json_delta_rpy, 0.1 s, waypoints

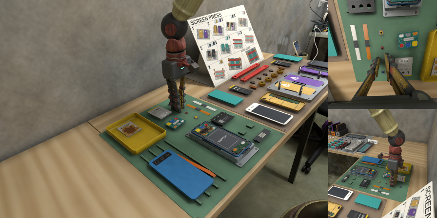R 706 28 20, 0 0 -100, 46 89 0, 16. Camera 479 691 437, 34 -78 -52, -93 -35 -9

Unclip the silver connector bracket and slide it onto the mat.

{"arm": {"position": {"x": -3.2, "y": 3.9, "z": 9.8}, "rotation": {"roll": -0.1, "pitch": 0.1, "yaw": 3.0}, "grip": 0.40}}
